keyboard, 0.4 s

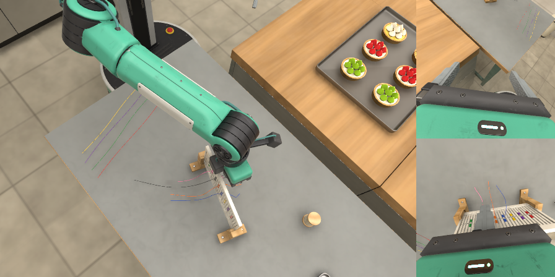R 100 720 213, 7 100 -4, 41 -7 -91, 0. L 134 693 757, -17 65 -74, -98 -4 19, 110. Camera 828, 6 92 39, 100 -7 0

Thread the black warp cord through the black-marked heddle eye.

R> d41 r3 w16 i2 q8 l11
